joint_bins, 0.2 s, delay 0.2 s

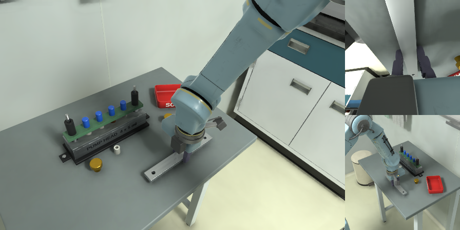R joints 1 45 7 113 -20 26 -81, 528 34 23, 0 0 -100, 100 0 0, 27. Torso joints 530. Camera 297 335 527, 50 -52 -69, -65 -75 8

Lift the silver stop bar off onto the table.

127 130 127 128 128 126 129 0 128
